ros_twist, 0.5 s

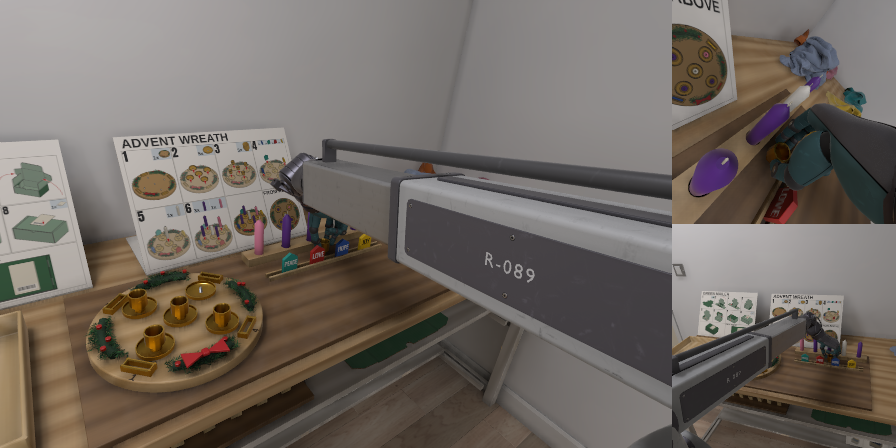R 814 -181 46, 1 0 -100, 29 -96 0, 24, tips 15 29 122, 24 68 123, 6 68 123, -8 30 75, -17 31 66. Base. Camera 126 280 493, 73 -53 -43, -54 -84 10

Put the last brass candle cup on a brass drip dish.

twist: {linear: {x: -0.001, y: 0.001, z: 0.027}, angular: {x: 0.00, y: 0.00, z: 0.00}}
gripper: {position: 0.008}
thumb: {thumb_x: 0.002, thumb_y: 0.009, thumb_z: -0.002}
index: {index_x: 0.000, index_y: -0.005, index_z: -0.002}
middle: {middle_x: 0.000, middle_y: -0.003, middle_z: -0.001}
ring: {ring_x: 0.000, ring_y: -0.003, ring_z: -0.012}
little: {little_x: 0.002, little_y: 0.000, little_z: -0.012}
cmd_vel: {linear: {x: 0.000, y: 0.000}, angular: {z: 0.000}}
